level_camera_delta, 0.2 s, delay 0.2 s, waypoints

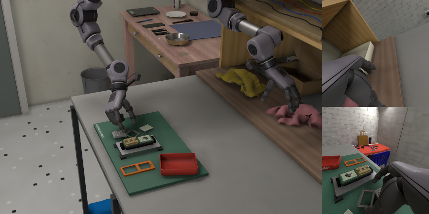R -130 839 1394, 41 86 -30, -53 -4 -85, 39, tips 15 9 124, 24 83 126, 5 44 74, -11 40 66, -27 37 60. L 420 749 1390, 0 100 -1, -77 1 64, 96, tips 15 12 123, 26 -105 124, 5 -106 125, -16 -106 122, -40 -102 103. Base. Camera 890, 0 48 88, 100 1 0

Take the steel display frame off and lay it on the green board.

R500520498502502499497t500501500i500498500m500500501r500500500l500501500 L500500500 B500500500
